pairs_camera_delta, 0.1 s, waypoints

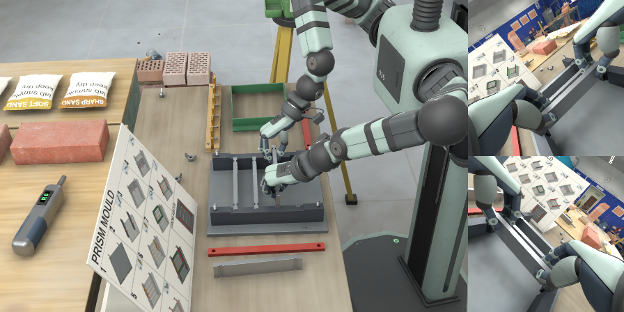R 102 5 1567, 3 92 40, -98 10 -15, 4, tips 13 30 104, 18 48 106, 4 46 105, -11 43 102. L 104 76 1473, 1 56 83, 99 11 -8, 4, tips 13 -31 104, 18 -49 105, 4 -48 105, -10 -45 102. Base. Camera 1065, -5 -78 -63

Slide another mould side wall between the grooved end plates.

R: position x=+1 y=+0 z=+0 rotation rx=+0.3 ry=+0.2 rz=-0.7 grip=-4 thumb thumb_x=-2 thumb_y=+23 thumb_z=-11 index index_x=-1 index_y=-17 index_z=-7 middle middle_x=+0 middle_y=-7 middle_z=-3 ring ring_x=+1 ring_y=-4 ring_z=-2 | L: position x=+0 y=+2 z=-1 rotation rx=+0.1 ry=+0.4 rz=-0.8 grip=-4 thumb thumb_x=+0 thumb_y=-24 thumb_z=-11 index index_x=-2 index_y=+13 index_z=-6 middle middle_x=+0 middle_y=+7 middle_z=-4 ring ring_x=+1 ring_y=+7 ring_z=-3 | base forward=-1 left=+0 turn_left=+0.1
